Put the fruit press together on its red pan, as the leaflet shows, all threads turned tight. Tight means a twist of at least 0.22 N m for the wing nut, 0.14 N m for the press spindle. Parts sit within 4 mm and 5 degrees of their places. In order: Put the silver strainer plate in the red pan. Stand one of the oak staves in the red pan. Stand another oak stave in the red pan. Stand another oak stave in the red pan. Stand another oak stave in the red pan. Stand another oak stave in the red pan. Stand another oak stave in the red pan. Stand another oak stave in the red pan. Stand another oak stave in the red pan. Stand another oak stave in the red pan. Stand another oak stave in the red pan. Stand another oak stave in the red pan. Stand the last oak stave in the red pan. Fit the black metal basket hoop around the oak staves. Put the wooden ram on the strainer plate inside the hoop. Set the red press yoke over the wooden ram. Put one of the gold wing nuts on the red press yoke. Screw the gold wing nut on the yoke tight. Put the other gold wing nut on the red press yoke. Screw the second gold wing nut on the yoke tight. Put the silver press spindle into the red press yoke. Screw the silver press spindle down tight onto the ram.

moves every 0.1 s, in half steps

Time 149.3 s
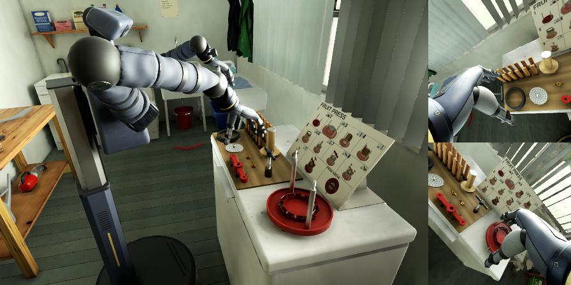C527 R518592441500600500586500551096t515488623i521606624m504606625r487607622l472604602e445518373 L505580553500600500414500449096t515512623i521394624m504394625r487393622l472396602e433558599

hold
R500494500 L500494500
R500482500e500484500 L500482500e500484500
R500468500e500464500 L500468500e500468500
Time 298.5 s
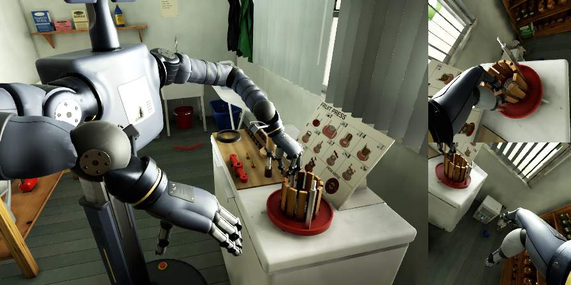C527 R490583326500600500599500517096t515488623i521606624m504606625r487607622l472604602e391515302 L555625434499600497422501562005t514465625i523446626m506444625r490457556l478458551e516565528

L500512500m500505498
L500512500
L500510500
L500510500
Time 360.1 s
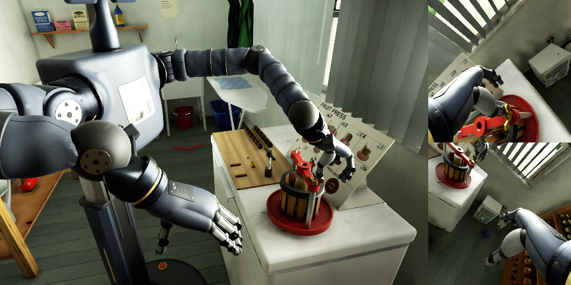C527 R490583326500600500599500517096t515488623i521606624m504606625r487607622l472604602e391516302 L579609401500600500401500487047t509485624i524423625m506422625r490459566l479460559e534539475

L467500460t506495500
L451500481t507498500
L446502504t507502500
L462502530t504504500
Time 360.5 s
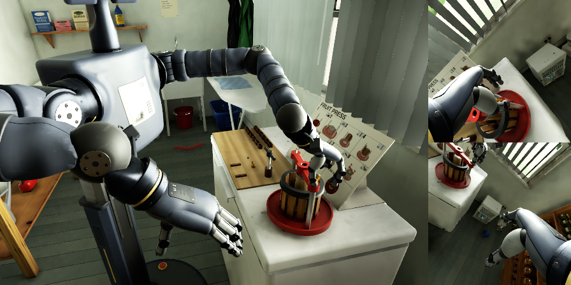C527 R490583325500600500599500517096t515488623i521606624m504606625r487607622l472604602e391516302 L570609399500600500401500487041t518479624i524423625m506422625r490459566l479460559e534538473

L480500547t501505500
L502500542t499506501e502492537
L516500528t497505501e501492521
L510500509t495503500
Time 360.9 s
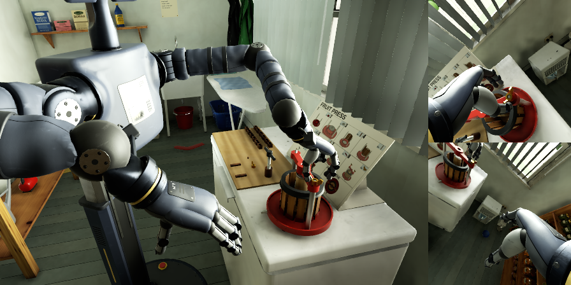C527 R489582326500600500599500517096t515488623i521606624m504606625r487607622l472604602e391515302 L570609406500600499401500487049t521487625i524423625m506422625r490459566l479460559e534537480

L494498496t494500500
L482496485t493498500
L476494481t495498500
L482494485t499498500
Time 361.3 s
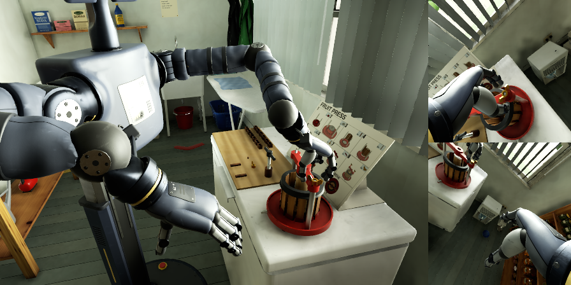C527 R490583326500600500599500517096t515488623i521606624m504606625r487607622l472604602e391515302 L566608403500600500401500487048t513485625i524423625m506422625r490459566l479460559e534537478

Lt501498500
hold
hold
L501500502500516500500t501496500i500504500m500504500
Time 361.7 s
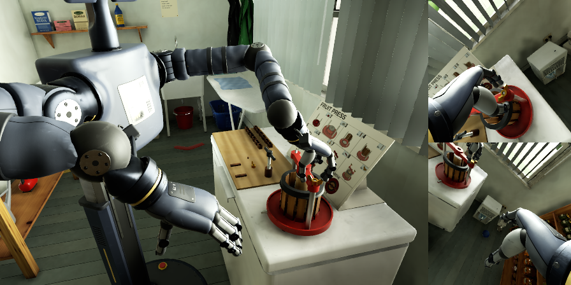C527 R490583326500600500599500517096t515488623i521606624m504606625r487607622l472604602e391515302 L566608403500600500401500487046t515484625i524423625m506422625r490459566l479460559e534537477

L501500502500532500500t500489500i500511500m500511500
L503500501500536500500t501490499i500504500m500504500r500500499
L503500501500536500500t500498500i500502500m500501500r500501500e500494530
L503500501498536501500t500498500i500501500m500501500
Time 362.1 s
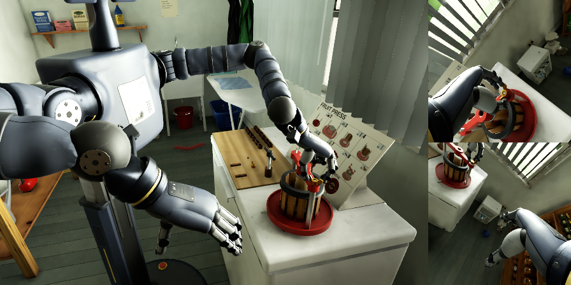C527 R490583326500600500599500517096t515488623i521606624m504606625r487607622l472604602e391515302 L567608403500600500401500516032t515476624i524429625m506428625r490460566l479460559e534536484

L500500500498536501500t501486496i499509498m500509498r500500499l500500499
L500500500500536500500t503471490i498516496m500515495r500500497l500500497
L502500499500538500500t502472489i498516495m500513495e498492524
L503500501500544500500t499482493i499514496m500508497r500500497
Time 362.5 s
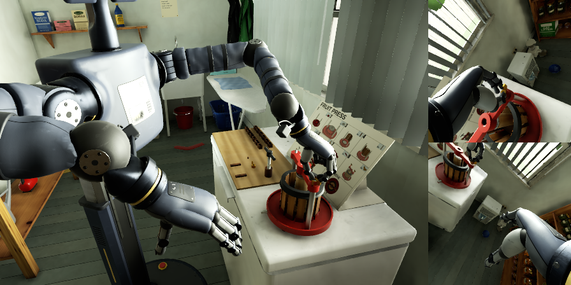C527 R489582326500600500599500517096t515488623i521606624m504606625r487607622l472604602e391515302 L567608403500600500410500544004t518460620i522438623m506443620r490460563l479460557e534535490

L504500501500546500500t499491497i500508498m500501501r500500497l501500498
L504500499498536501500t498497500i500504500m500497503l501499498
L504500499498524501500t498500501i500503500m500496503r500500497l501499498
L502502499500520500500t497503501i500501500m500495502r500500497l500500498
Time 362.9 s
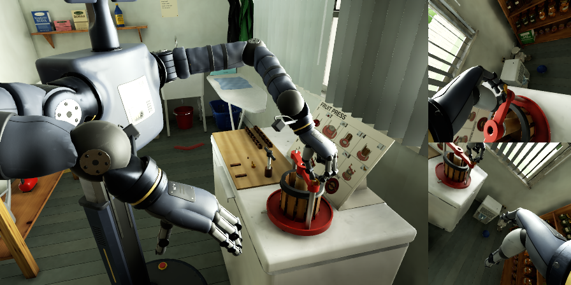C527 R490582326500600500599500517096t515488623i521606624m504606625r487607622l472604602e391515302 L567607403499600500424500565007t520461622i523438625m506441623r491460560l479460554e533535494

L500502500500518500500t496505501i501500500l500500498
L500502500500518500500t495506501i501499500m500496501r499499498
L500502500500522500500t495507502r499498500
L498502501500534500500t494507502i501499500m500498501r499498501l500500501
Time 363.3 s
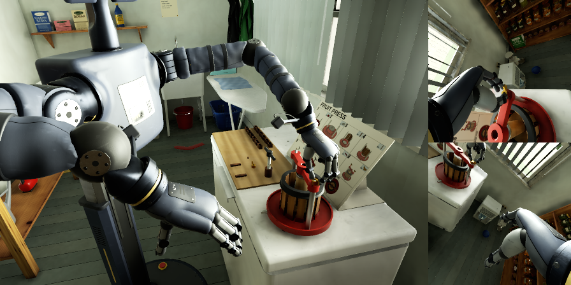C527 R490583326500600500599500517096t515488623i521606624m504606625r487607622l472604602e391515302 L568607402499600500435500576012t520463622i523437625m506436624r490459558l479460553e533536496

L498504501500546500500i501499501m500498501r500499503l500500502
L501504502500552500500t494507502r500500503l500501503
L501504502500552500500t494507502i501499500r500501503
L499504503500540500500t494508502r500501503l501501502e501518497
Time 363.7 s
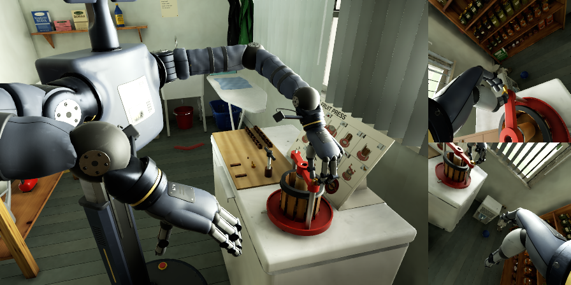C527 R489583325500600500599500517096t515488623i521606624m504606625r487607622l472604602e391515302 L568607402500600500467500594014t523464622i523436625m506435625r490459562l478460556e533539497

L499504503500526500500i501498500l501500502
L497504503500520500500
L497504503501520502500r500500501
L497504503501520502500l500500501
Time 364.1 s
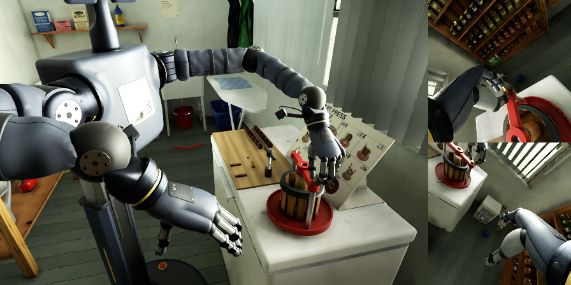C527 R490583325500600500599500517096t515488623i521606624m504606625r487607622l472604602e391516302 L568607402500600500481500598014t525464622i522435625m506435625r490460564l479460558e533542496

L497504503500520500500r500500501
L497504503500520500500
L497504503501520502500
L497504503503520501500m500499500
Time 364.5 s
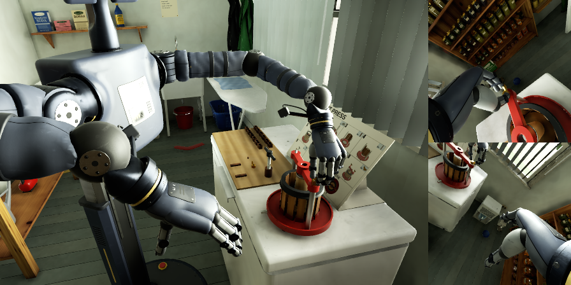C527 R490583325500600500599500517096t515488623i521606624m504606625r487607622l472604602e391516302 L568607401500600499493500600014t526464622i522435625m506435625r490460565l479461558e533545495

L497504503502522499500
L497504503500522500500
L495504504501520502500
L495504504501520502500
